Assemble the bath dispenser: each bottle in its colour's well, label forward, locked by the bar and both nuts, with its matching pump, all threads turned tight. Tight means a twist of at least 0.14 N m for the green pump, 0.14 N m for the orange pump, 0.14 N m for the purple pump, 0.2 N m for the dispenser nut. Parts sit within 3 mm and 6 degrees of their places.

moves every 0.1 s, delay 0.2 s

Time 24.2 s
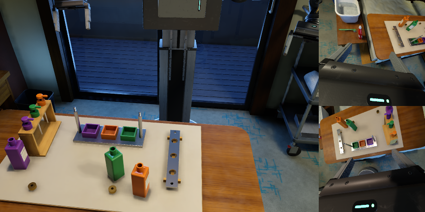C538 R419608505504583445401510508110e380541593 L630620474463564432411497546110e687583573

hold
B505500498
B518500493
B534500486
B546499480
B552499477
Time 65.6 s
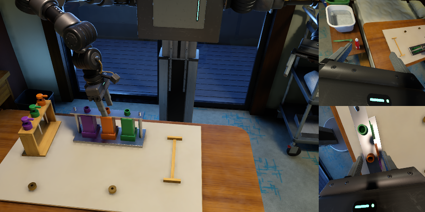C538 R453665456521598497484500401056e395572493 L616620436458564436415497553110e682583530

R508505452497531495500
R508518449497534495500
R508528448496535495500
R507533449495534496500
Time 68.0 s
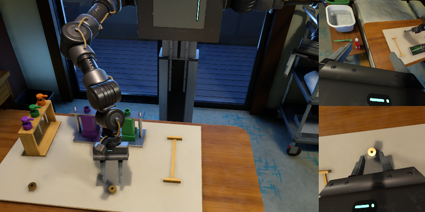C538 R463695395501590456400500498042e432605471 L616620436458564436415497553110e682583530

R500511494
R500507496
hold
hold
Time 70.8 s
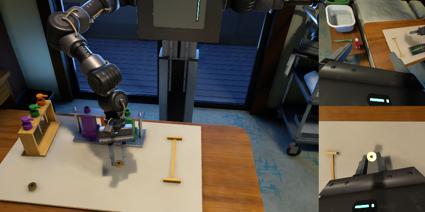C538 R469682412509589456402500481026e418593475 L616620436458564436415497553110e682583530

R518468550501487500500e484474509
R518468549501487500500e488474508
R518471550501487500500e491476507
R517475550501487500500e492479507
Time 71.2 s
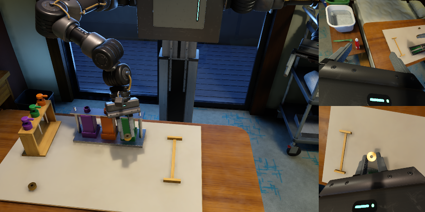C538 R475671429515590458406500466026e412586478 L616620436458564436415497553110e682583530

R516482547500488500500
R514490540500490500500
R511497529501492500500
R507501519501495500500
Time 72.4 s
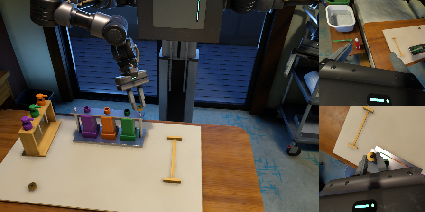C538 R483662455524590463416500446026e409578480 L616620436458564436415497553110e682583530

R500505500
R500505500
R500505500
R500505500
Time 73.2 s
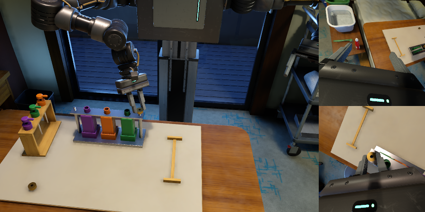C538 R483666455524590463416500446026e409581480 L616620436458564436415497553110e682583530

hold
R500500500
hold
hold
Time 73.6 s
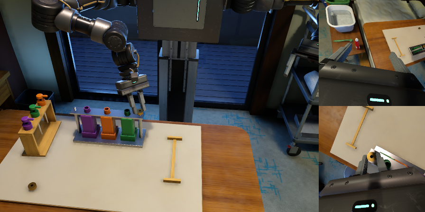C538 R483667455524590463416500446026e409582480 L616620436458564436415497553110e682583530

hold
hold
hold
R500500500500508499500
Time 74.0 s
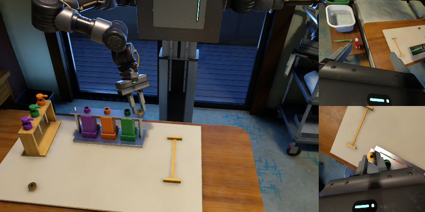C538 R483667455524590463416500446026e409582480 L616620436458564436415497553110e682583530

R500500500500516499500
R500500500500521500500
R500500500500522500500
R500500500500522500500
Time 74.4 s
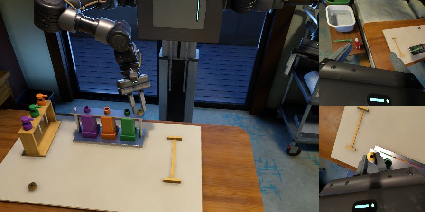C538 R483667455517590459408500461026e415580477 L616620436458564436415497553110e682583530

R500500500500521500500e535486486
R500500500500521500500e540478487
R500500500500520500510
R500500500500514500508e526486494
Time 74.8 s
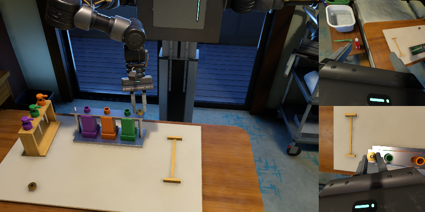C538 R483667455506590456401500486026e425577473 L616620436458564436415497553110e682583530

hold
hold
R499499501501497500500
R500500501505483500500
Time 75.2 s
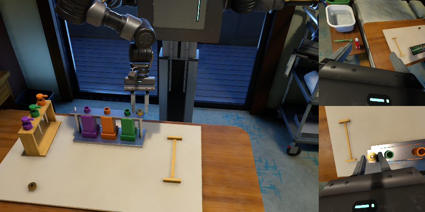C538 R484667454499590456400500502036e436571470 L617620436458564436415497553110e682583530

R500501501508468501500
R499501500510456502500
R499501499511451504500e461505517
R500500499511450506500
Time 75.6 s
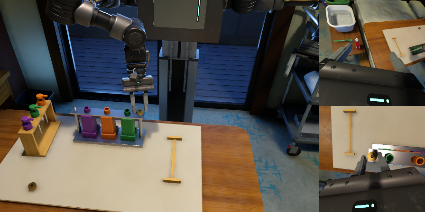C538 R484667455511593466406499466034e421574475 L617620436458564436415497553110e682583530

R501500500510448508500
R502500501508448509500
R501501500506449510500e523487491
R499501500504450511500
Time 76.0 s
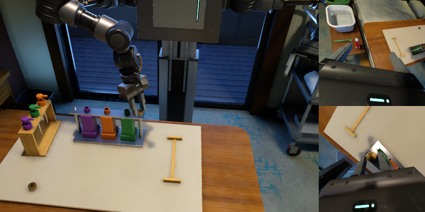C538 R484667455517598490450500413034e418573476 L617620436458564436415497553110e682583530

R499501500502449512500
R500501501500449511500
R500500500498448508500
R500500500499449504500
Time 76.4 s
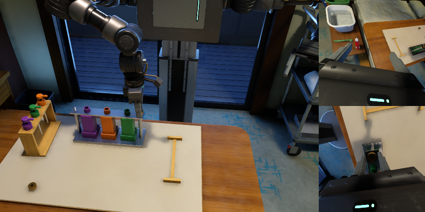C538 R483668455504600501517500401034e431567472 L616620436458564436415497553110e682583530

R499500500499450502485e511488500
R499500500500463500500
R499500500500481500500
hold
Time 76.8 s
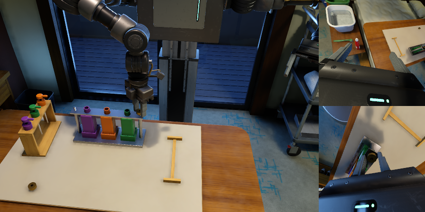C538 R483668455500600500573500431034e436563472 L616620436458564436415497553110e682583530

hold
hold
hold
R500500500500500500490
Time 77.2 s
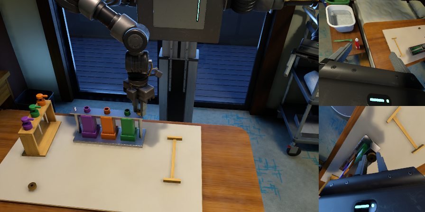C538 R483668455500600500576500435026e436563472 L616620436458564436415497553110e682583530

hold
hold
R500500500500523500500
R500500500500546500500
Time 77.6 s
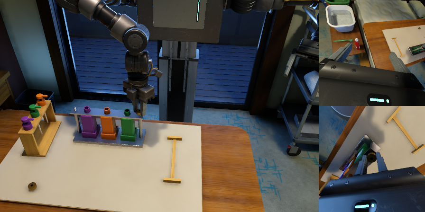C538 R483668455500600500576500435026e436563472 L616620436458564436415497553110e682583530

R500500500500559500500
R500500500500560501500
R500500500500561501500e497508499
R500500500500561500500
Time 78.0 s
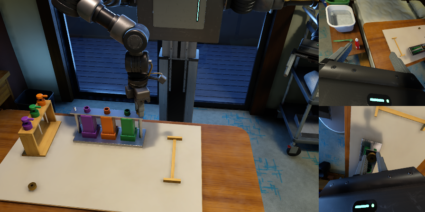C538 R483668455500600500517500401026e434567471 L616620436458564436415497553110e682583530

R500500500500560500500
R500500500500560500500
R500500500500560500500e498509499
R500500500500560500500
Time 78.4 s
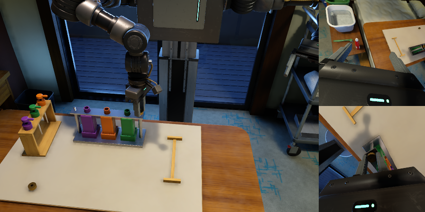C538 R483668455500600501447500415026e432570471 L616620436458564436415497553110e682583530

R500500500500560500500
R500500500500560500500
R500500500500560500500e502498500
R500500500500559500500
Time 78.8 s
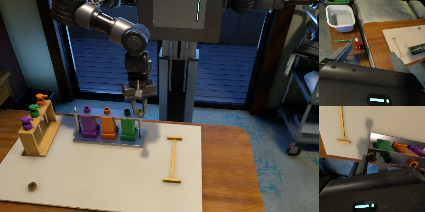C538 R483668455500600501400500491026e430575471 L616620436458564436415497553110e682583530

R500500500500560501500e500498500
R500500500500560500500
R500500500500560500500e502496500
R500500500500559500500
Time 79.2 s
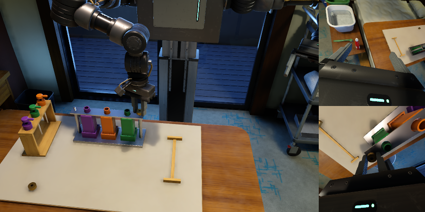C538 R483668455500600500426500567026e430575471 L616620436458564436415497553110e682583530

R500500500500560500500
R500500500501559500500e501498500
R500500500500560500500e503494500
R500500500500560500500
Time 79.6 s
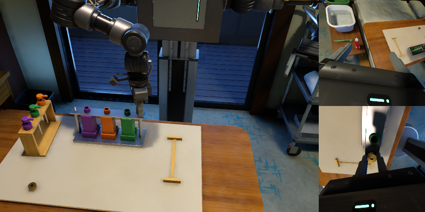C538 R483668455500600500488500599026e430575471 L616620436458564436415497553110e682583530

R500500500500560500500e499504500
R500500500500559500500e502497500
R500500500500559500500
R500500500500556500510
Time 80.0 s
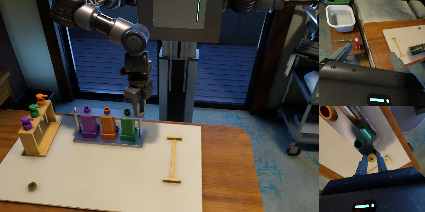C538 R483668455500600500564500577026e430575471 L616620436458564436415497553110e682583530

R500500500501538500508e498503500
R500500500500517500500
hold
R500500501500496500500
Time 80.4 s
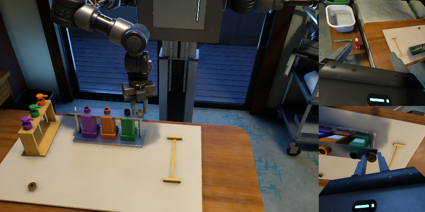C538 R483668454500600500597500523034e430575471 L616620436458564436415497553110e682584530

R500500501500477500500
R500500500500457500500
R500499500500444500500
R500499500500441500500e505490500
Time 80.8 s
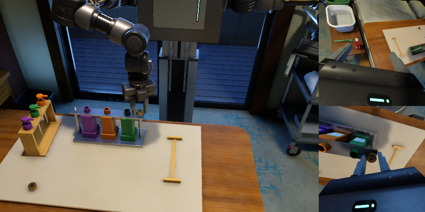C538 R484668455500600500591500541034e430574471 L616620436458564436415497553110e682584530

R500500501500441500500
R500500500500441500500
R500500500500441500500e504489501
R499500500500441500500
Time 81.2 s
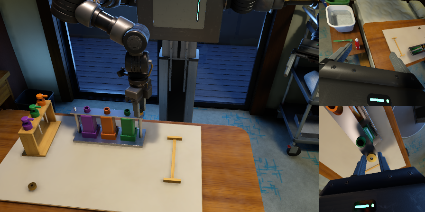C538 R484668455500600500535500594034e432571471 L616620436458564436415497553110e682583530

R499500500500441500500
R500500500500440500500e504489501
R500500500500442500500
R500499501500442500500
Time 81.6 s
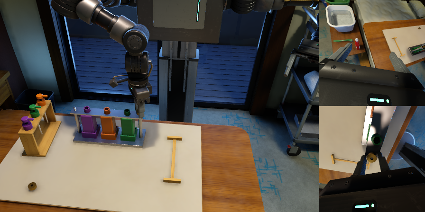C538 R483668455500600500456500590034e433568472 L616620436458564436415497553110e682583530

R500500501500442500500e505489501
R500500500500441500500
R500500500500441500500
R500500500500441500500
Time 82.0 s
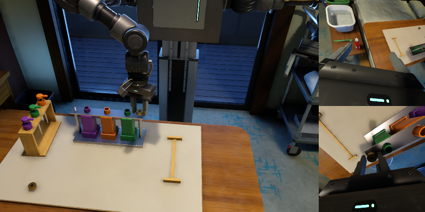C538 R483668455500600500402500521034e437562472 L616620436458564436415497553110e682583530

R500499500500441500500
R499499500500441500500e502499500
R500500500500441500500
R500500500501441499500e499501500
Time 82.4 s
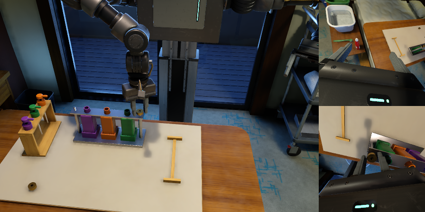C538 R484668455499600500412500453034e438560472 L616620436458564436415497553110e682583530

R499500500501441500500e499500500
R500500500500442500500
R500500500500441500500e500499500
R500500500500441499500
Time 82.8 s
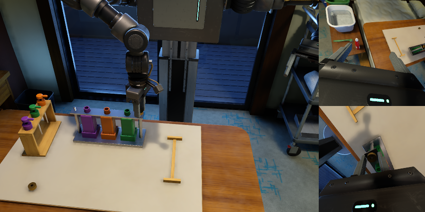C538 R483668455499600501483500401034e439560472 L616620436458564436415497553110e682583530

R500500501500442499500
R499500500500445500500
R499500500500463500500
R500499500500484500500
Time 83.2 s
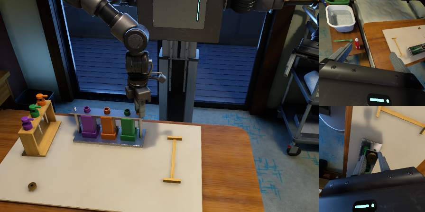C538 R483668455500600500550500414034e439559472 L616620436458564436415497553110e682583530

hold
R500500500500500500484
hold
hold
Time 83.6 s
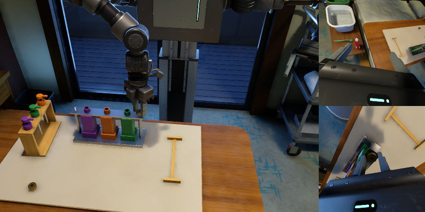C538 R483668455500600500569500428034e440558473 L616620436458564436415497553110e682583530

hold
hold
hold
R500500500500500500492
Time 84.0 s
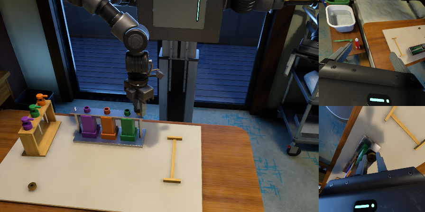C538 R483668455500600500569500428024e440558472 L616620436458564436415497553110e682583530

hold
hold
R500500500500522500500
R500500500500545500500
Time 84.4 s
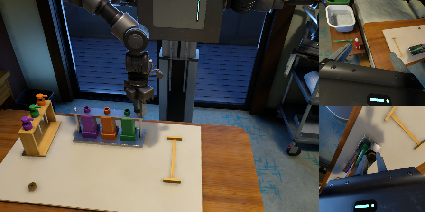C538 R483668455500600500569500428024e440558472 L616620436458564436415497553110e682583530

R500500500500557500500
R500500500500558500500
R500500500500558500500
R500500500500559500500
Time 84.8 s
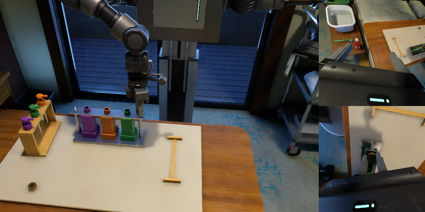C538 R483668455500600500508500400024e437562472 L616620436458564436415497553110e682583530

R500500500500559500500e496509499
R500500500500559500500
R500500501500559500500
R500500501500558500500
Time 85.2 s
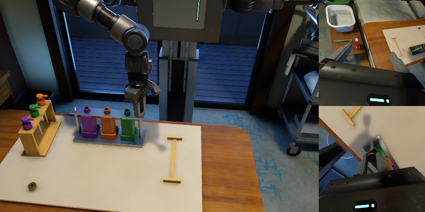C538 R483668455500600500434500425024e434566472 L616620436458564436415497553110e682583530

R500500501500559500500
R500500501500558500500e496507500
R500500500501558500500
R500500500501559500500
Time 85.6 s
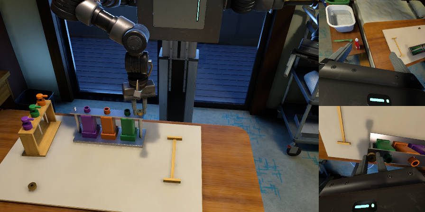C538 R483668455500600500401500485024e432569471 L616620436458564436415497553110e682583530

R500500500500559500500
R500500500500559500500e498509499
R500500500500558500500
R500500500500558500500e500500500
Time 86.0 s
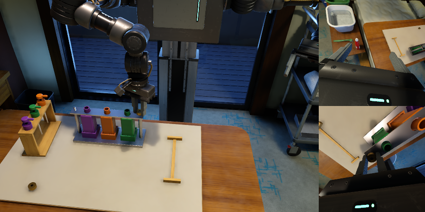C538 R483668455500600500427500568024e431574471 L616620436458564436415497553110e682583530

R500500500500559500500e503497500
R500500500500559500500
R500500500500558500500e498504500
R500500500500558500500e501497500
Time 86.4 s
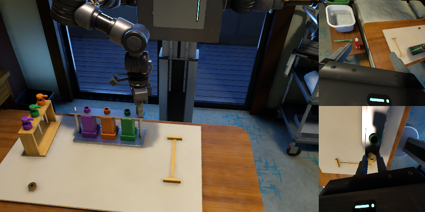C538 R483668455500600500488500599024e431574471 L616620436458564436415497553110e682583530

R500500500500559500500
R500500500500559500500e500501500
R500500500500558500500
R500500500500555500510
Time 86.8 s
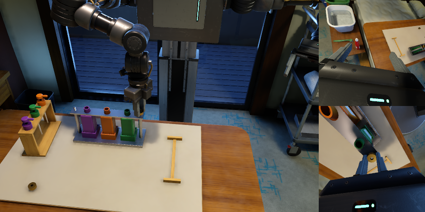C538 R483668455500600500570500572024e430575471 L616620436458564436415497553110e682583530

R500500500500537500500
hold
hold
R500500501500496500500
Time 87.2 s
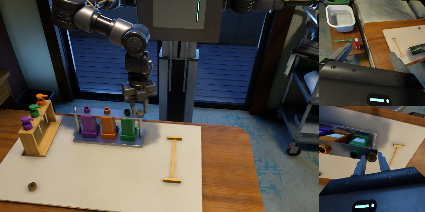C538 R483668454500600500596500527034e430577471 L616620436458564436415497553110e682583530

R500500501500478500500
R500500500500457500500e503491500
R500500500500445500500
R500499500500443500500
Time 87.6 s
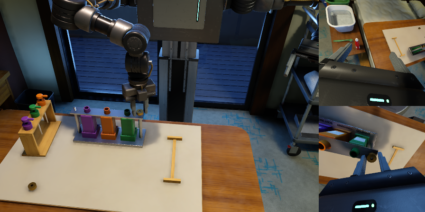C538 R484669455500600500585500553034e430576471 L616620436458564436415497553110e682583530

R500500500500442500500e502489501
R499500500500441500500
R500500500500442500500
R500499500500442500500
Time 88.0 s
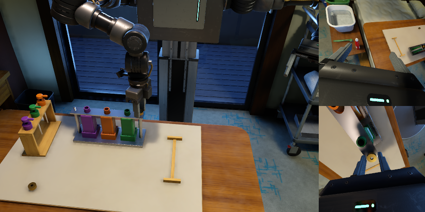C538 R483669455500600500532500595034e431573471 L616620436458564436415497553110e682583530

R500500500500441500500e506490500
R500500501500441500500
R500499500500441500500
R500500500500441500500
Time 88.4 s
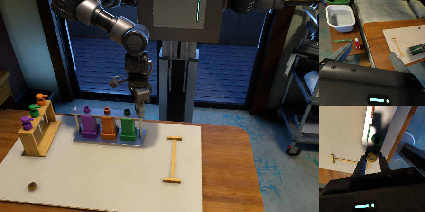C538 R484668455500600500446500584034e433568471 L616620436458564436415497553110e682583530

R500500500500442500500e506489501
R500500500500442500500
R500499500500442500500
R500500500500441500500e506490501
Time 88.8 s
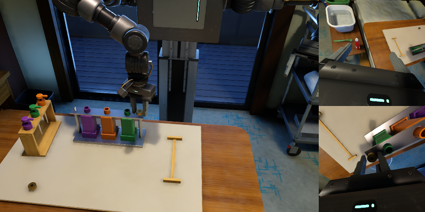C538 R484668455500600500402500520034e436564472 L616620436458564436415497553110e682583530

R499500500500441500500
R499500501500441500500
R500499501500442499500e501496501
R500500500500443500500
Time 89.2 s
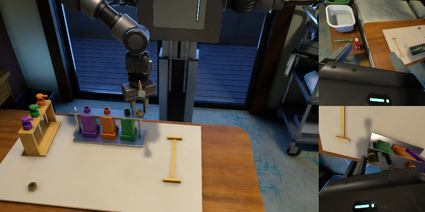C538 R484668455500600500418500443034e438561472 L616620436458564436415497553110e682583530

R500500500500442500500
R500500500500442500500e497502500
R500500500501442500500
R499500500500442500500
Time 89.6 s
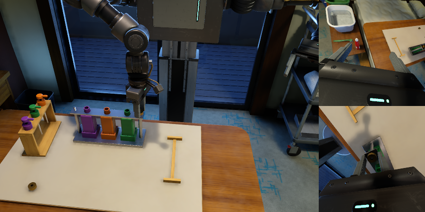C538 R483668455500600500473500404034e439559472 L616620436458564436415497553110e682583530

R499500500500441500500e499501500
R500500501500441500500
R500500500500441500500
R500499500500446500500
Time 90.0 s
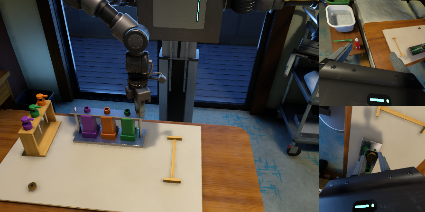C538 R483668455500600500550500414034e439560472 L616620436458564436415497553110e682583530

R500500500500464500500
hold
R499500500500497500500
R499500500500500500484
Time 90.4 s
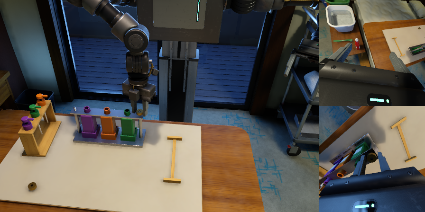C538 R484668455500600500591500459034e440558472 L616620436458564436415497553110e682583530

hold
hold
hold
hold
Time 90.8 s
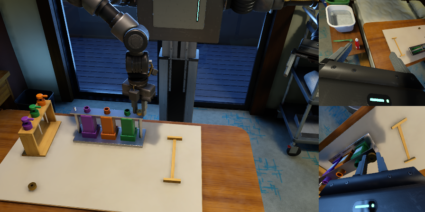C538 R483668455500600500591500459025e440558472 L616620436458564436415497553110e682583530

hold
R500500500500522500492
R500500500500544500500
R500500500500556500500
